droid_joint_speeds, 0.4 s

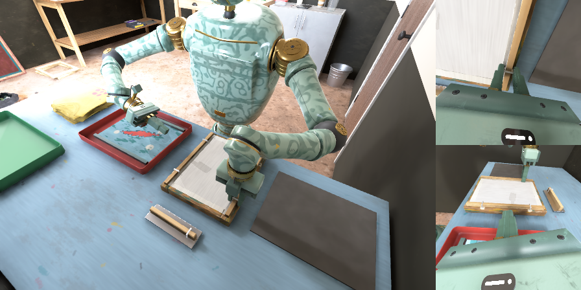R joints 75 51 -76 111 139 -41 109, 477 -39 901, 0 94 -34, 96 10 28, 0. L joints 73 43 -51 94 119 -136 -88, 554 281 845, 0 0 -100, -2 100 0, 20. Torso joints 214. Base. Camera 861 386 1349, -64 -35 -68, -51 86 3

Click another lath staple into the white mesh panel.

[0.00, 0.00, 0.00, 0.00, 0.00, 0.00, 0.00, 1.00, -0.04, 0.00, 0.03, 0.01, -0.05, 0.03, -0.03, 0.70, 0.000, 0.000, 0.000, 0.000]
